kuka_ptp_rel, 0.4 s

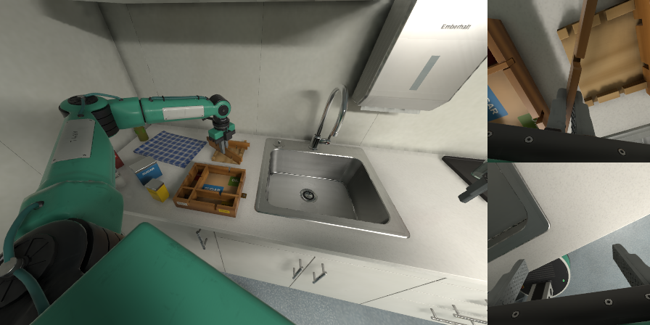R joints 105 58 -95 92 -82 97 -146, 611 -388 217, 0 0 -100, 0 -100 0, 110. L joints 100 61 -107 95 94 -81 109, 602 409 93, 1 -1 -100, 97 -23 1, 7. Torso joints 671. Base. Camera 129 41 558, 64 36 -68, 49 -87 0

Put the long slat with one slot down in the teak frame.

R: PTP_REL {A1 0.05, A2 -0.05, A3 0.02, A4 -0.07, A5 0.03, A6 0.08, A7 -0.01}
L: PTP_REL {A1 1.20, A2 2.97, A3 -0.43, A4 5.82, A5 -0.55, A6 -0.49, A7 -27.40}
L: GRIP(0.4)
